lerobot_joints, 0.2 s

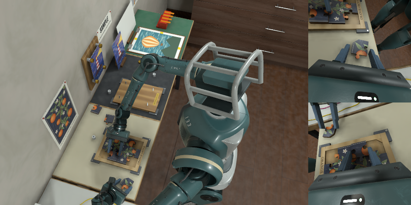R joints 88 6 -141 77 29 18 -123, 455 80 28, 0 75 -67, 100 0 -1, 48. L joints 77 59 -123 90 -32 50 -119, 349 227 20, -23 -72 -66, -95 30 0, 58. Torso joints 448. Base. Camera 106 626 1391, 14 -55 -83, -96 -28 2
{"right_j1.pos": 87.5, "right_j2.pos": 5.8, "right_j3.pos": -140.5, "right_j4.pos": 76.7, "right_j5.pos": 28.8, "right_j6.pos": 18.4, "right_j7.pos": -123.3, "right_grip.pos": 44, "left_j1.pos": 76.6, "left_j2.pos": 59.2, "left_j3.pos": -123.5, "left_j4.pos": 90.0, "left_j5.pos": -32.2, "left_j6.pos": 50.3, "left_j7.pos": -119.1, "left_grip.pos": 53, "t1.pos": 448.3, "forward.pos": 0.0, "left.pos": 0.0, "turn_left.pos": 0.0}

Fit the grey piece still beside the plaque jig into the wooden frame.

{"right_j1.pos": 87.5, "right_j2.pos": 5.8, "right_j3.pos": -140.5, "right_j4.pos": 76.7, "right_j5.pos": 28.8, "right_j6.pos": 18.4, "right_j7.pos": -123.3, "right_grip.pos": 57, "left_j1.pos": 76.4, "left_j2.pos": 59.2, "left_j3.pos": -123.5, "left_j4.pos": 89.8, "left_j5.pos": -32.2, "left_j6.pos": 50.3, "left_j7.pos": -119.2, "left_grip.pos": 40, "t1.pos": 448.3, "forward.pos": -0.2, "left.pos": 0.0, "turn_left.pos": 0.0}
